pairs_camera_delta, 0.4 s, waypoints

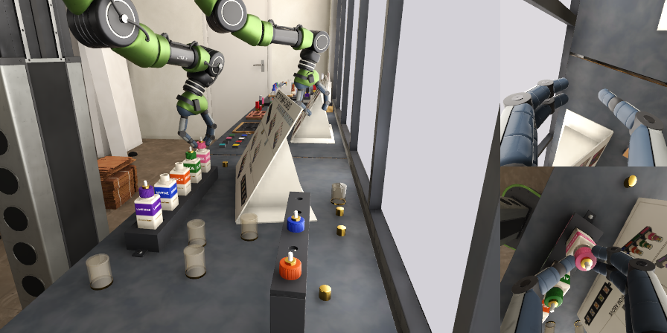R -150 -74 1019, 14 92 37, 86 -30 41, 19, tips 0 -18 144, 12 19 146, -12 19 146. L 243 -212 1244, 36 91 23, -93 34 12, 40, tips 0 29 146, 12 -28 147, -12 -28 147. Base. Camera 377, -2 -95 -32

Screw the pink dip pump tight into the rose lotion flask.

R: position x=+0 y=+0 z=+2 rotation rx=+2.1 ry=+59.6 rz=+20.1 grip=-15 thumb thumb_x=+0 thumb_y=+12 thumb_z=-4 index index_x=+0 index_y=-9 index_z=-3 middle middle_x=+0 middle_y=-10 middle_z=-3 | L: position x=+0 y=+0 z=+0 grip=+1 thumb thumb_x=+0 thumb_y=+0 thumb_z=+0 index index_x=+0 index_y=+0 index_z=+0 middle middle_x=+0 middle_y=+0 middle_z=+1 | base forward=+0 left=+0 turn_left=+0.0
